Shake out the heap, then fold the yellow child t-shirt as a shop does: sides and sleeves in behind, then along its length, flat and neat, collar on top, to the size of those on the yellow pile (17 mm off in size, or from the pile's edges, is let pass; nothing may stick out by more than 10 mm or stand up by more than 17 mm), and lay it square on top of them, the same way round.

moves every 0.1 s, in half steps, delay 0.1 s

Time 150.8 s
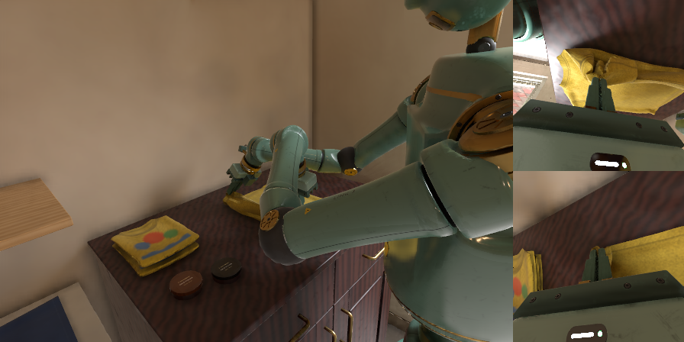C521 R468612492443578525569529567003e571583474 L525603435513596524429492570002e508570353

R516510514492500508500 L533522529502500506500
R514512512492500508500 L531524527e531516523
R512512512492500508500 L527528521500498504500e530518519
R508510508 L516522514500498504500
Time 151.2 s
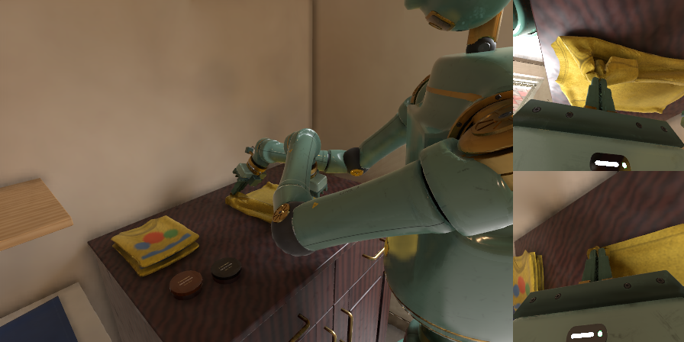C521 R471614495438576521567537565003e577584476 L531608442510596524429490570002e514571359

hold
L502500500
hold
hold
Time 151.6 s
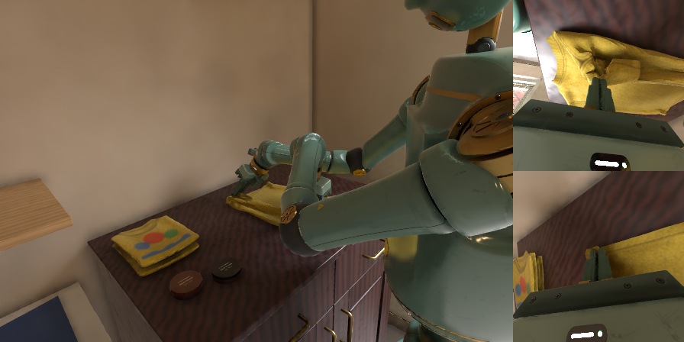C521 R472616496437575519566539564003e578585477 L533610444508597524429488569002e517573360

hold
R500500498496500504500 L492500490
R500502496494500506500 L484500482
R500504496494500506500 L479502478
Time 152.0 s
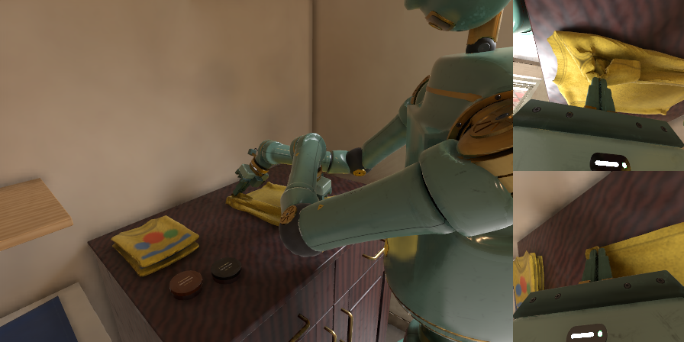C521 R472616496436575518566541564003e579585477 L533611443508597524429488569002e516573360

R498502498494500506500 L482504482500500502500
R500504500 L492508490
R502504500 L502510500
R502506500 L506512504
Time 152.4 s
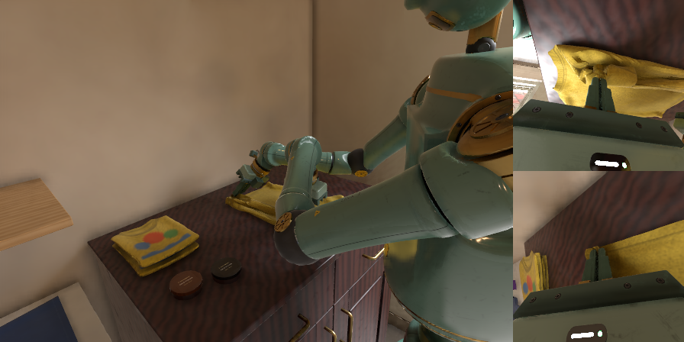C521 R472617496433573515564546562003e580585477 L530612440507597525429488570002e514574356

R502504500 L506514506
R502504500 L506514506
R502504500 L506514504
R502506500 L508516504
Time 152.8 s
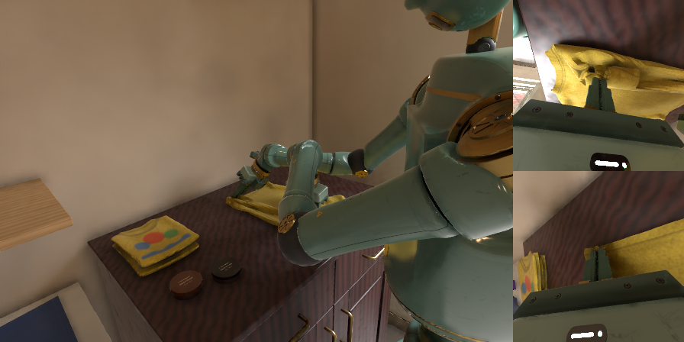C521 R472618496433573515564545562003e580586477 L531614441507597524429488570002e516575357

R502506500 L508516506
R502506500 L506516506
R502506502 L506516506
hold
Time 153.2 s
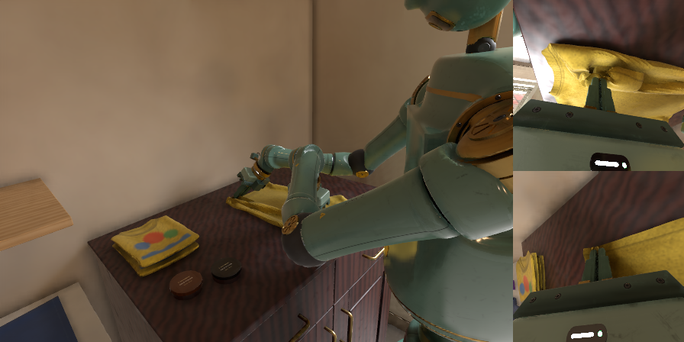C521 R472619496433573515564545562003e581586477 L532618442507597524429488569002e518576358

hold
L502500500
hold
L500496498
R498494496502500498500 L494482492500500498500
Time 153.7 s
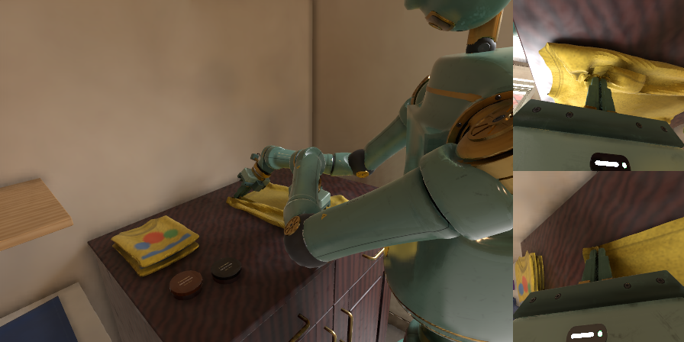C521 R473620497433573515564545562003e581586477 L533619443507597524429488569002e518577358

R494488494504500496500 L486466486
R492484492504500496500 L482458482500500498500
R492484492506500496500 L480458480500500498500
R490484490508500494500 L475466477500502496500
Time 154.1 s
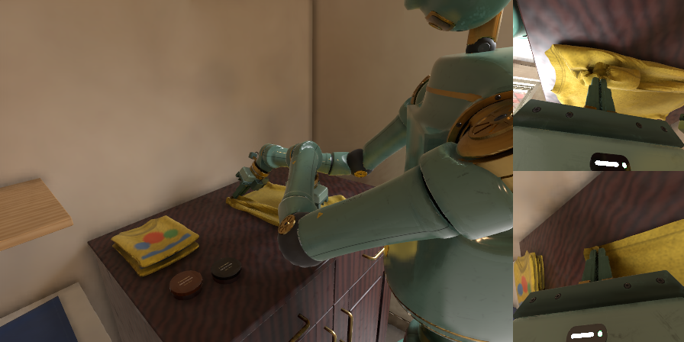C521 R472618496435574517565543563003e579585477 L530614440508597525429488569002e515575356

R488486488508500492500 L467474471500502496500
R486488486508500490500 L465480467500500496500
R488488486508500490500 L465482467498500496500
R486490484510500490500 L465492467498502494500
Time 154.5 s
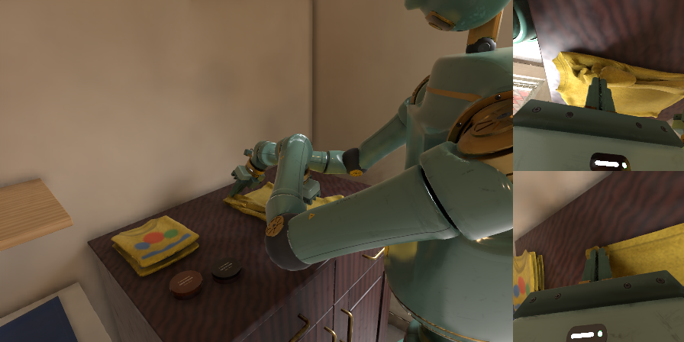C521 R469615494439577521567536565003e574584475 L524608435511596525429490570002e509573351

R484496482510500492500 L465504465500502492500e489510464
R482496480510500492500 L463512463500500492500
R482498480508500490500 L463514463500500494500
R484502482510500490500 L467520469500502494500
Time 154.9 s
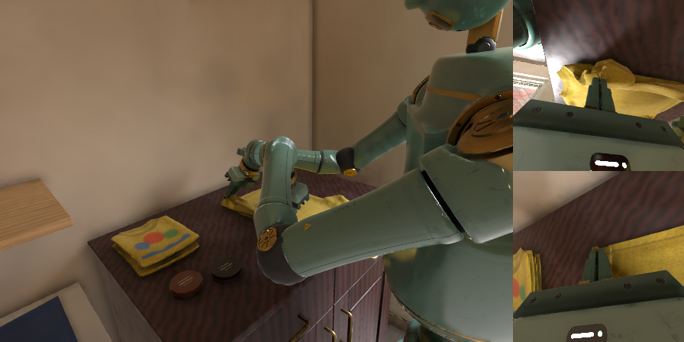C521 R466614491444579526569528567003e568582472 L518607428516596524429494570002e506574344

R486510486512500490500 L471528473500502494500
R486514484512500488500 L473532473500502494500
R486514484510500488500 L473532473500500496500
R486516484510500490500 L475536475500500496500
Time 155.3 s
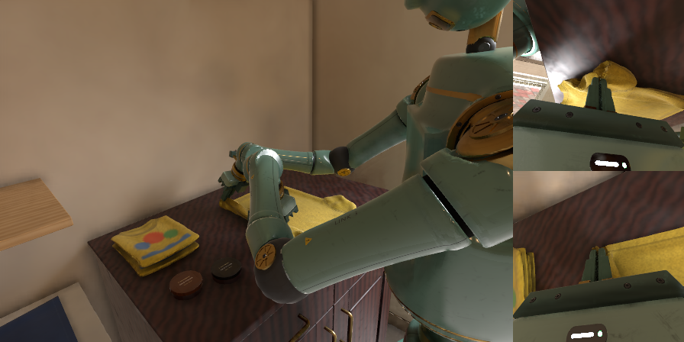C521 R462616487451581532571516569003e562580468 L510613421521595524430497571002e506576337

R488518486510500492500 L479536478500502494500
R494512492 L488526486
R498504498502500498500
hold
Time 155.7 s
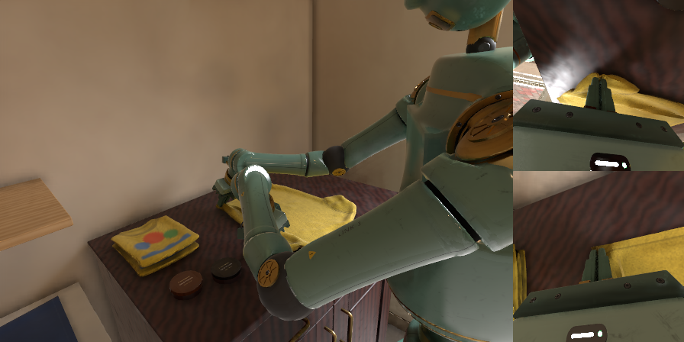C521 R459619484456582537572507569003e557578464 L506620417525594524431500572002e507579333

hold
hold
hold
R502498498
hold
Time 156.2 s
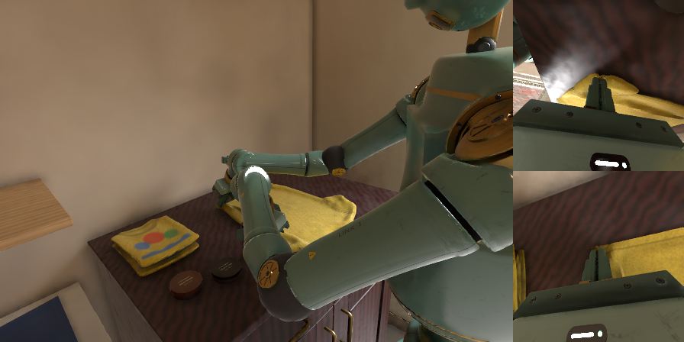C521 R459619484456582537572507569003e556578464 L505620417524594524431500572002e507579333

R500500498
hold
hold
hold
R504494502498500502500 L506490504
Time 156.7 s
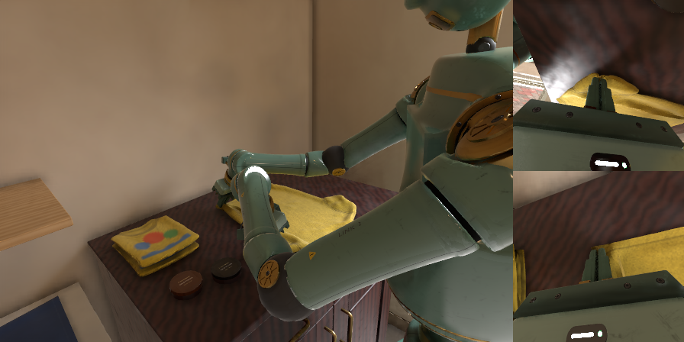C521 R459620484456582537572507569003e556578463 L506620417524594524431500572002e507579333

R506490504496500504500 L510480508500500502500
R508488506496500504500 L512474512
R508488506496500504500 L512476512500498502500
R506490504496500504500 L514480512500498502500
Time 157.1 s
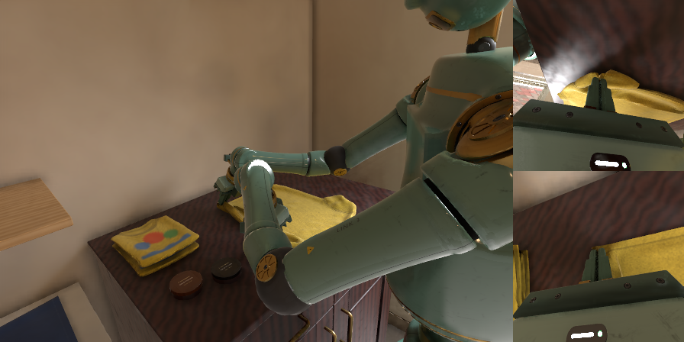C521 R460618485454581535571511569003e558578465 L507616419523594524430499572002e506577334

R506492506496500504500 L514482512500500502500
R508492508496500506500 L514484514500500504500
R508492508496500506500 L516486514
R508494506494500504500 L516486514500500502500e504500514
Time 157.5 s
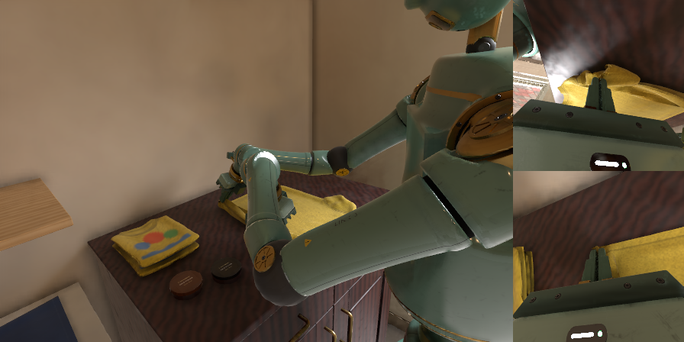C521 R462616486451581533571515569003e561580467 L510613421521595524430498571002e505576337

R506494506494500504500 L516486514500500502500
R508494508496500506500 L516490514500498504500
R510496508494500506500 L516492516
R510498508494500506500e516510504 L518494516500500504500
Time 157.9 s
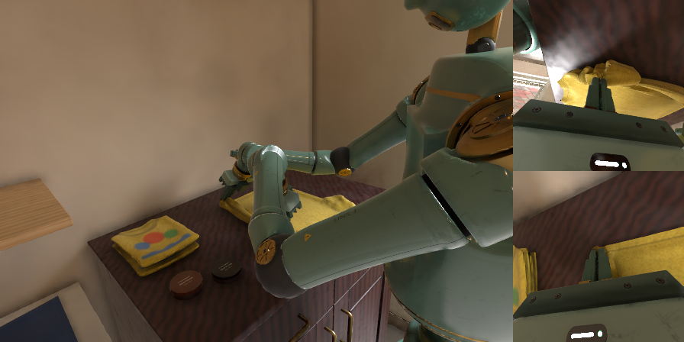C521 R463615488448580530570520568003e564581469 L513611424519595524429496571002e506575340

R510498508494500506500 L518494516
R510496508494500506500 L518496516500500504500
R510498510494500506500 L518496516
R510500510492500508500 L520500520500498504500
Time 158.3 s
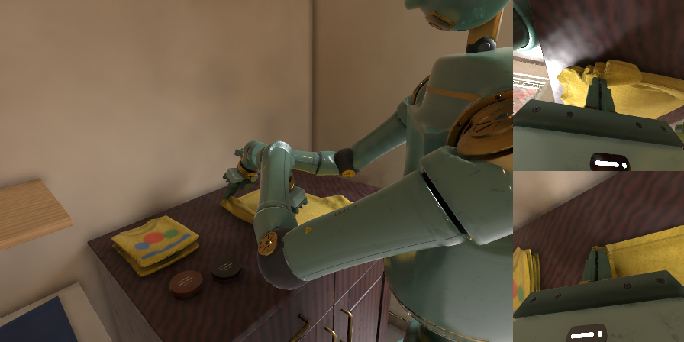C521 R465615489444579526569526567003e567582471 L517610428517596524430495571002e507574343

R514502512492500508500 L523504521500498504500
R514502512492500510500 L525508521502498504500
R514502512490500510500 L525508521502500506500
R514504512492500508500 L522510519
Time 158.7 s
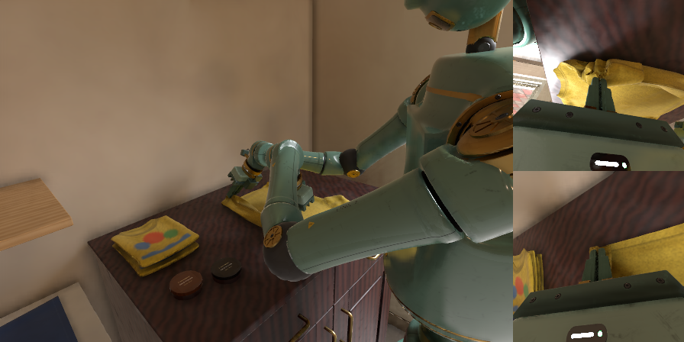C521 R467615492440577522568533566003e572584473 L521611432514596524429493570002e509575348

R512506512494500506500 L518512518500500504500
R510508510496500504500 L516514516500498504500
R510506508496500504500 L516514514500498504500
L512508508
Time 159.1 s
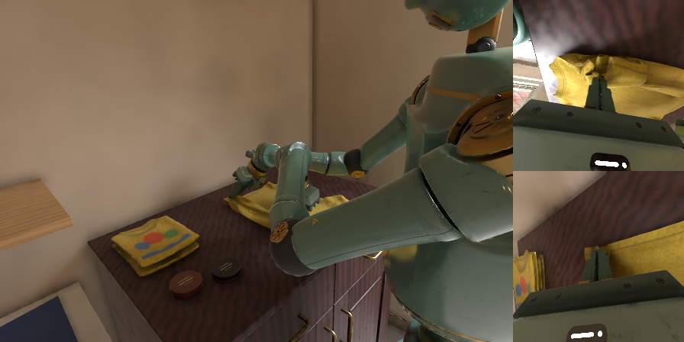C521 R470617494436575518566540564003e576585475 L525614436511596524429490570002e512575351

R504500502
hold
hold
hold
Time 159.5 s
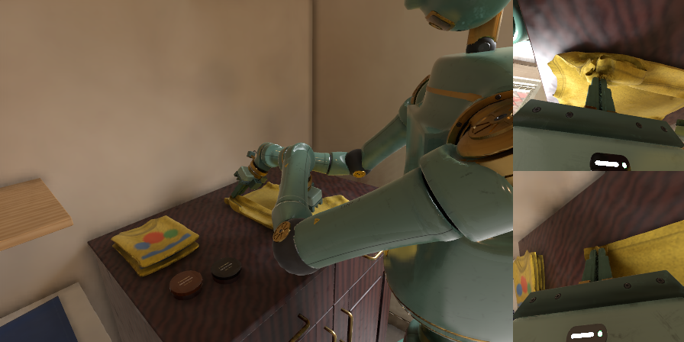C521 R471617495436575518565541563003e578585476 L526614437510596524429490570002e513576352

hold
R500502500 L502502502
R504508504496500504500 L508514508500500504500
R510512508492500506500 L516524514500500506500
R510510508494500506500 L514518512
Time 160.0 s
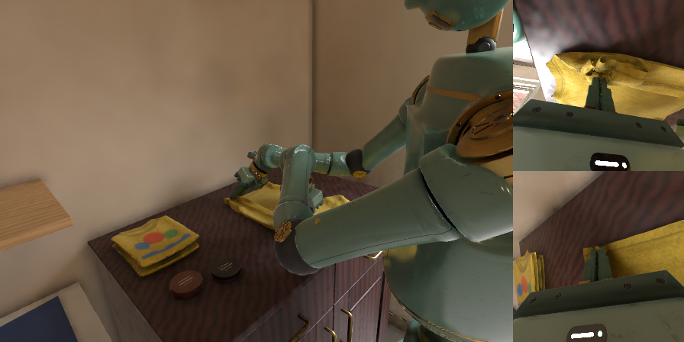C521 R471618495435574517565543563003e578585476 L527617438509597524429489570002e514576353

hold
R502500500
hold
hold
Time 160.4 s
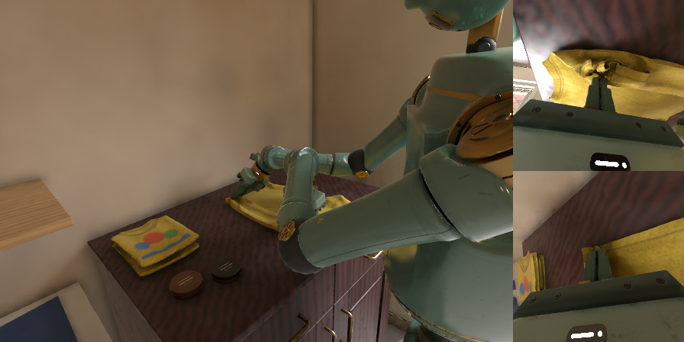C521 R472619496433573515564546562003e580586476 L528618439508597525429488570002e516577354

hold
R506502506504500496500 L510510502498502490500
R510506510508500492500 L518520504496504480500
R510504508 L514516504496502484500
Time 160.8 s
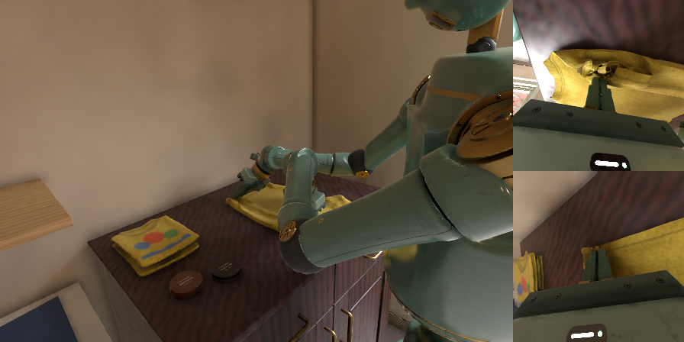C521 R473620497435574517565543563003e581586477 L530620439512596523429492570002e516577355

hold
hold
L502500498
R500500500
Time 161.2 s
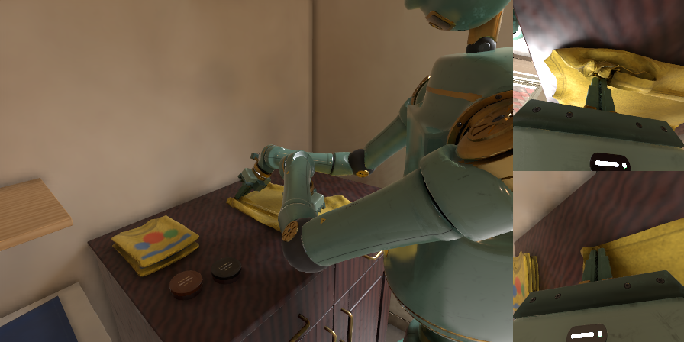C521 R474620498436575518566541563003e581586477 L531621440517596522430497571002e517578356

R500500500502500498517 L502500500500502498534
R500498500508500492500 L500502500498502496500
R502498500510500490500 L500502500496502496500
L500502500496502498500
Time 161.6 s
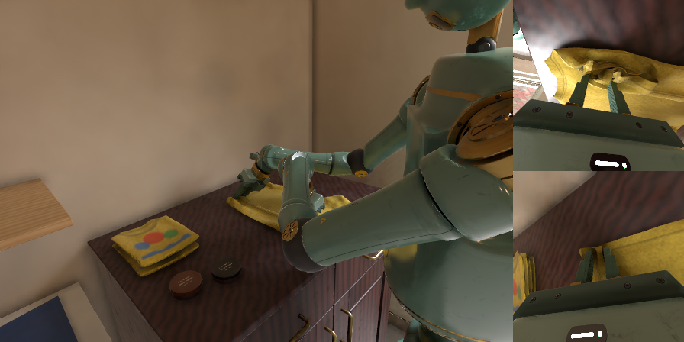C521 R474620498438576520567537565020e580585477 L531621440519596521430499572036e517578356

R502496500502500498500
R506490500
R510486498 L500498498
R508490498
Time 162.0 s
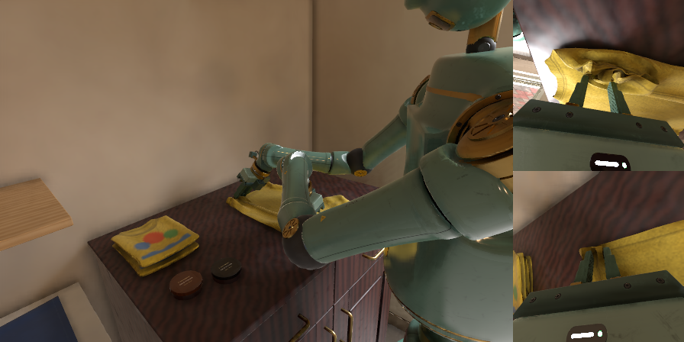C521 R475619498440577522568534565020e579585477 L531622440520596519431500572036e518577357

hold
hold
R508486498 L498486498
R518474498 L498470496
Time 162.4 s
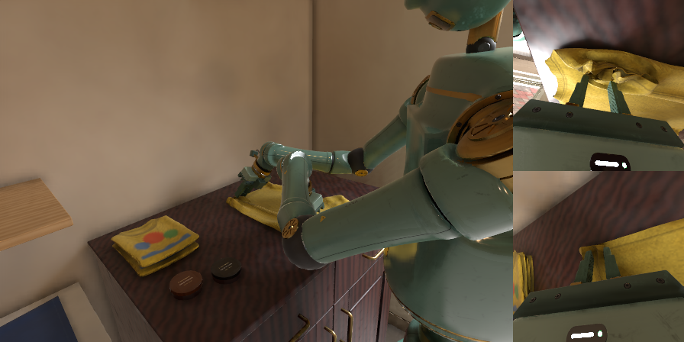C521 R475618498440577522568534565020e580585477 L531621440520596519431500572036e518577357

R522468499 L496462494
R526468499500502498500 L494460496e490488500
R536460497498510492500 L486450502502504504500
R550452497496518486500e504498504 L478438507506510506500
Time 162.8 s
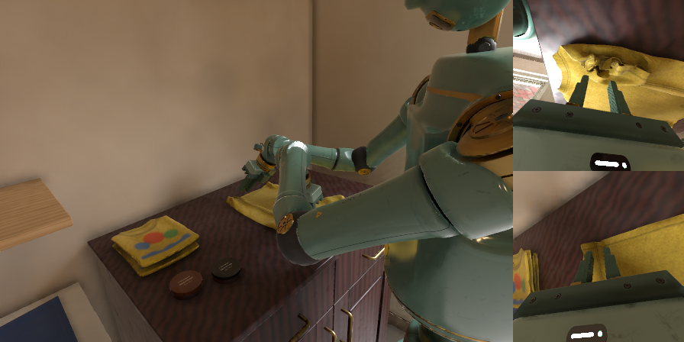C521 R479612497440577522568534565020e583585480 L530615439520596519431500572036e515575357

R556446497494524484500 L472432509508514508500
R556446495494524482500 L470432509508514508500
R556444495494524482500 L470432511508514510500
R554446495494524484500 L472436511508512510500
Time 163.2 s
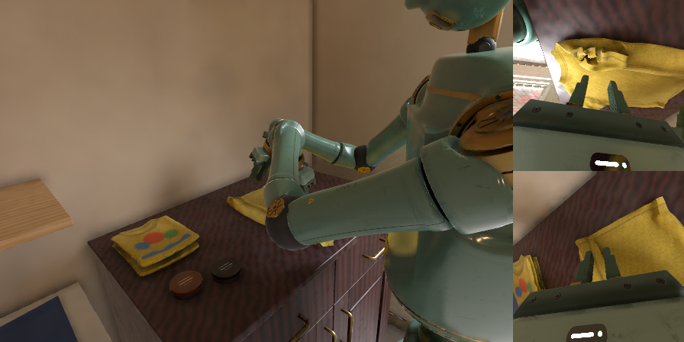C521 R492601496454584527581528551020e584584481 L524599441516596523438491578036e511568358

R536466497496516488500 L484460506
L496484502
R502498500 L500498500
hold
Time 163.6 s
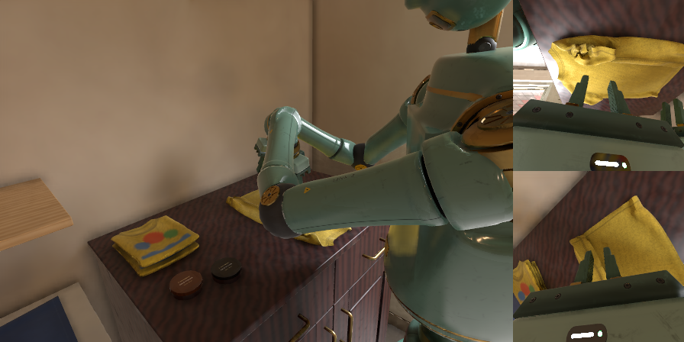C521 R498595496462588529587524543020e582582482 L521592442514596525442487580036e508562359

hold
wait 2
L502500498
hold
hold
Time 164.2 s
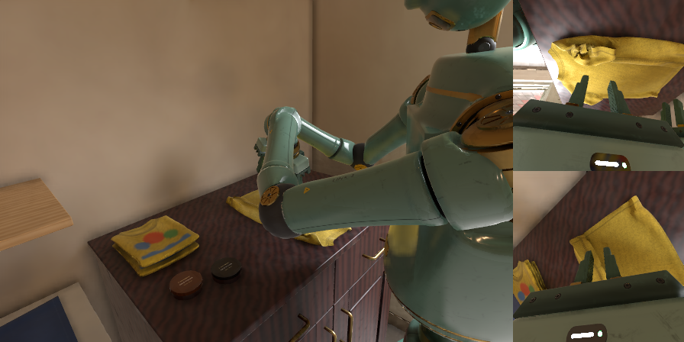C521 R498595496462588529587524542020e582582482 L521593442514596525442487580036e508563359

hold
R516502488490512502513
R529504475482524502500
R537504471480530502500e510518486
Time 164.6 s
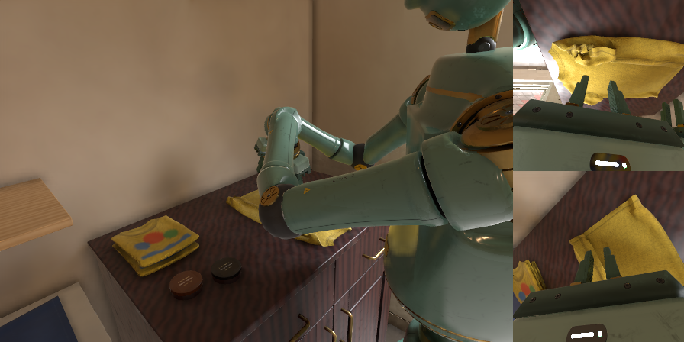C521 R498595496462588529588524542020e583583481 L521593442514596525442487580036e508563359

R537504471480530500500
R535504471478530501500
R535504471478530503500e524498511 L500498500
R537504471478530503500e533488527
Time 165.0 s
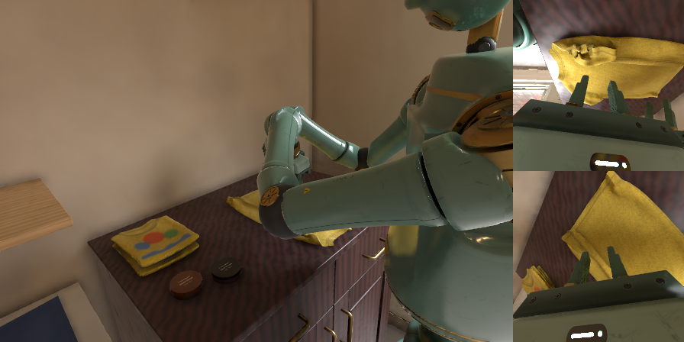C521 R505596490466591523593530519033e586586479 L521593442514596525442487580036e508563359

R537504471478530501500e533486527
R537504471478528501500
R535504469478528501500
R537504469476530503500
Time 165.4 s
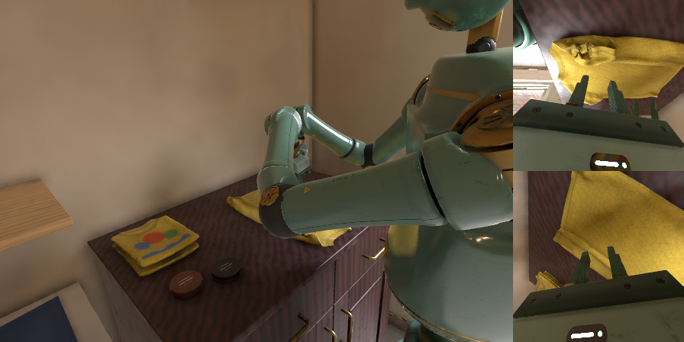C521 R514597484468594515594533491033e592584484 L521592442514596525442487580036e508562359

R535504471476530503500
R535504471478530501500e532498507
R535504471478530501500
R535502471478528501500
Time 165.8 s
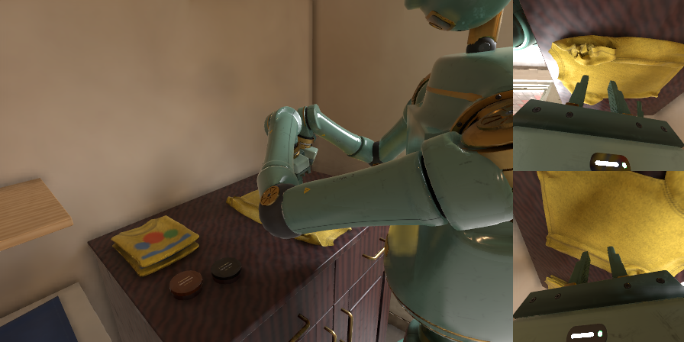C521 R521598478469595506589531465033e599583486 L521593442514596525442487580036e508562359

R533502471480526502500
R522502481488518500500
hold
R500500500498500500500
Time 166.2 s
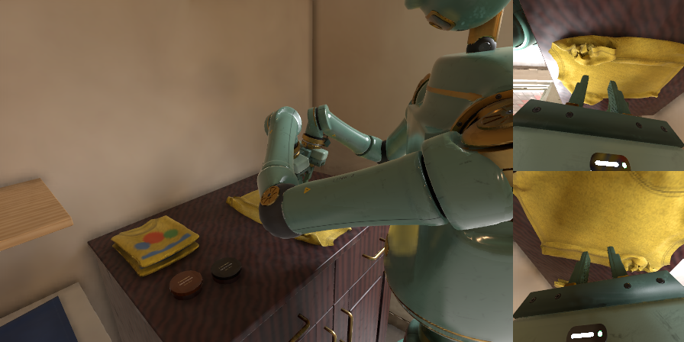C521 R527599472468595499580526446033e606583487 L521593442514596525442487580036e508562359

hold
hold
R514502486492512498500
R523506473484526494500e518498504
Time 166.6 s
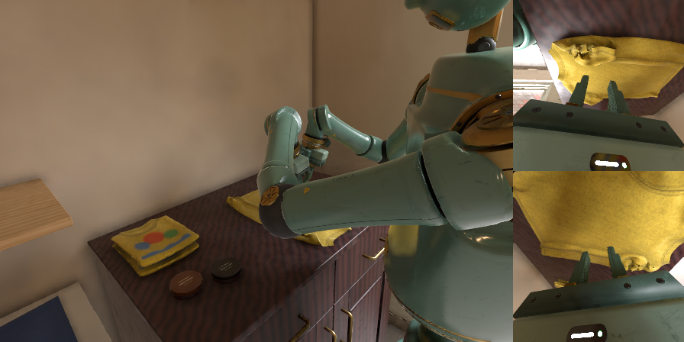C521 R527599472468595498580526446033e606583487 L521593442514596525442487580036e508562359

R529508469482532494500
R529508469480532494500
R531508469480532494500
R531508469480532494500
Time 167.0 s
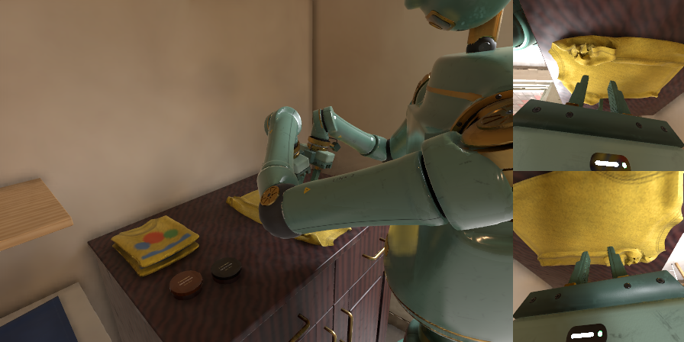C521 R533600467471595493568516428033e611582488 L521593442514596525442487580036e508562359

R529508469480532494500e528504495
R525508471482530494500e526506493
R518504482488518496500e516504496
Re506500498
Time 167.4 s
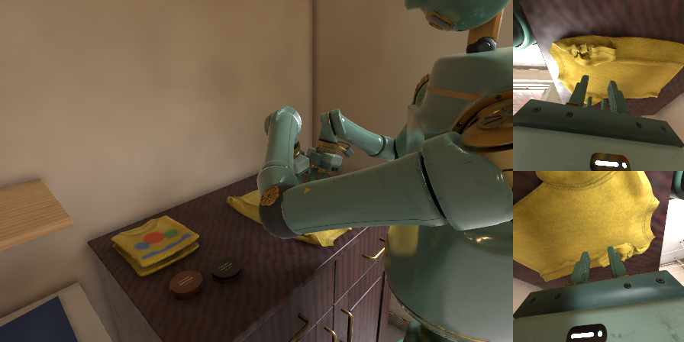C521 R539602461472595486550502413033e617582488 L521593442514596525442487580036e508563359

hold
hold
R485504472502490498497 L478504481496500504530
R469510447504480498500 L453506463494502508500
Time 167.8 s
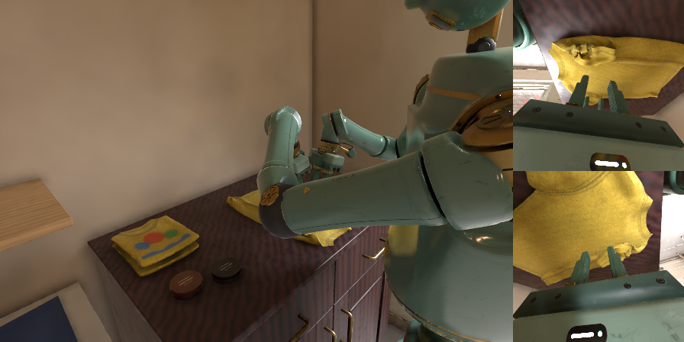C521 R540602460472595485547500412033e618582487 L521593442514596525442487580036e508562359

R458510435504474496500e424518486 L441508453492502508500
R460510435502474496500e422518480 L441508455490500508500
R462510435502474496500e423516478 L445506457490500510500
R467512439502476496500e431514474 L447506459492500510500
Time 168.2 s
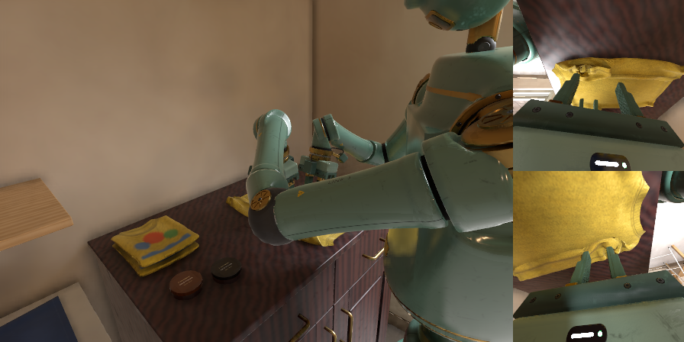C521 R532605448478596483561500421030e603585485 L510594433508598520443488581066e504561353

R473520455502486498500e457520469 L463506471494500506500
R481530470e485526464 L482508484494500504500
R490536480e499530464 L494508494494500504500
R490536482e503528462 L496506498496500504500
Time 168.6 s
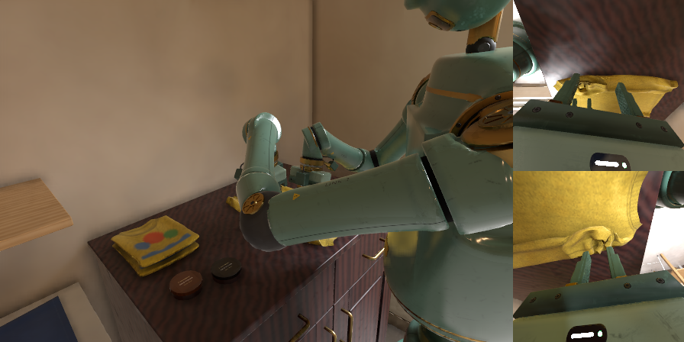C521 R526609438482597482569500428030e594589479 L502596427503599515444489582066e501561349

R488536480e503528462 L496508496496500504500
R488532482e503524464 L494506494
R496522488 L496504496498500502500
hold
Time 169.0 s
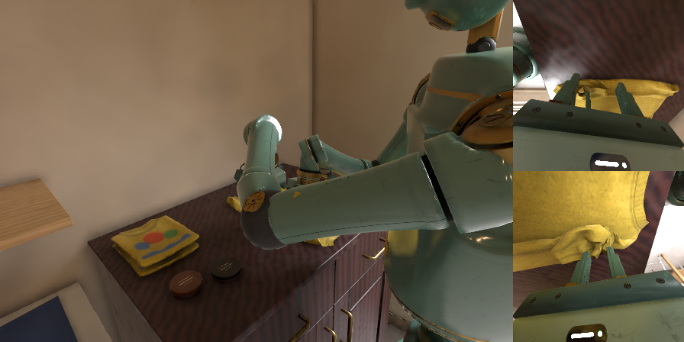C521 R524616435482597482569500428030e594595471 L501597427501599513444490582066e501561349

hold
R500498500
hold
R500504498
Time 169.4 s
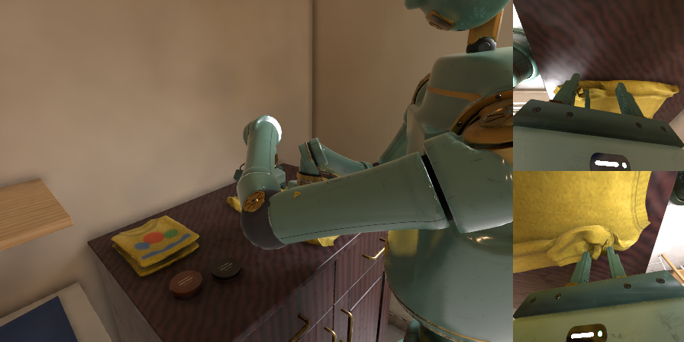C521 R524618434481597482569500428030e595595470 L501598426500599512444490582066e501560349

R500510498
hold
R500502500
hold
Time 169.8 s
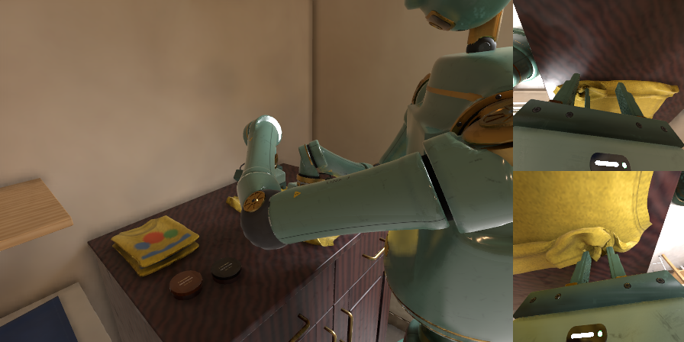C521 R524620434481597482569500428030e595596469 L501597426500599512444490582066e501560349

hold
R500500500500500500497
hold
R500498498500500500497
hold
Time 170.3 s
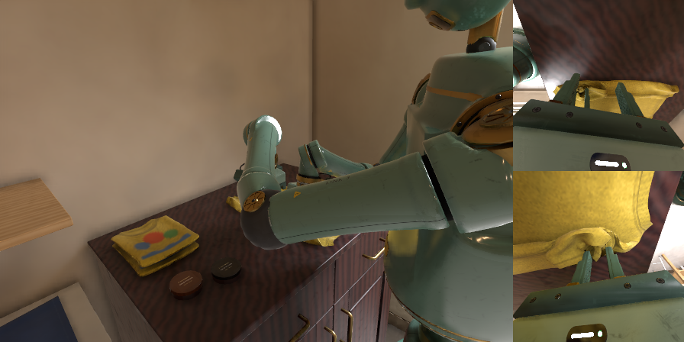C521 R524620434481597482569500428024e595596469 L501597426500599512444490582066e501560349

R500498500500500500497
hold
R502500500500500500497
hold
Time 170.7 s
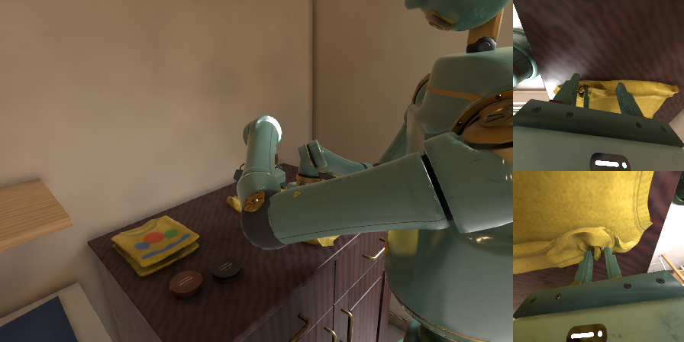C521 R523619434481597482569500428019e595596469 L501597426500599512444490582066e501560349

R500500500500500500497
hold
R500498500500500500497
hold
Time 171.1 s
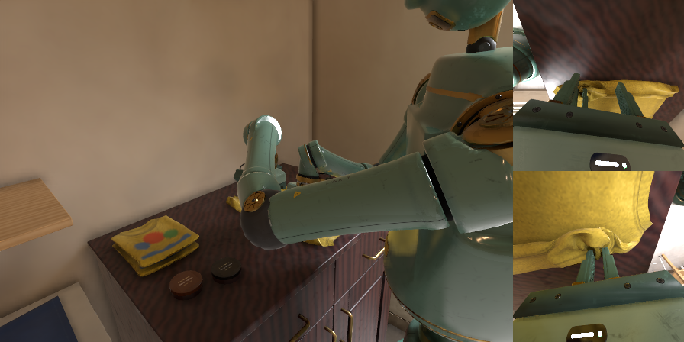C521 R523620434481597482569500428016e595596469 L501597426500599512444490582066e501560349

R502500498500500500497
hold
R500500498500500500497
R500498500
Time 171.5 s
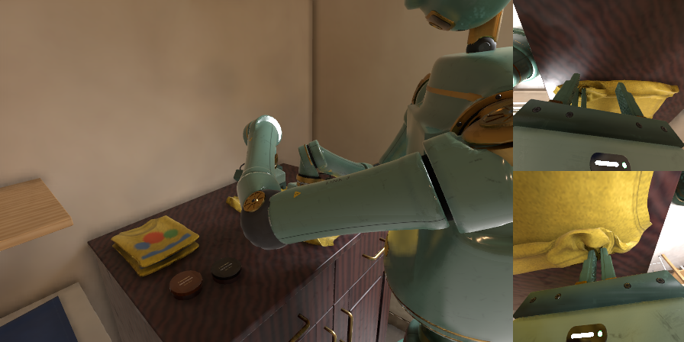C521 R524620433481597482569500428003e595596469 L501597426500599512444490582066e501560349

R500498500500500500497
hold
hold
hold
R504488504498500502500
